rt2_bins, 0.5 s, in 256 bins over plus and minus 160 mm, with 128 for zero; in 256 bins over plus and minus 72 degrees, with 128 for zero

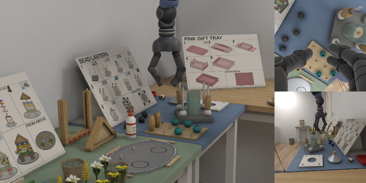R 630 -556 170, -1 -1 -100, -99 -14 1, 32, tips 0 -28 176, 15 26 178, -15 26 178. Base. Camera 729 1198 538, 1 -97 -23, -100 -1 -2

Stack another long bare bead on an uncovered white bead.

0 170 204 93 128 128 105 201 128 128 128 128 128 128 128 128 128 128 128 128
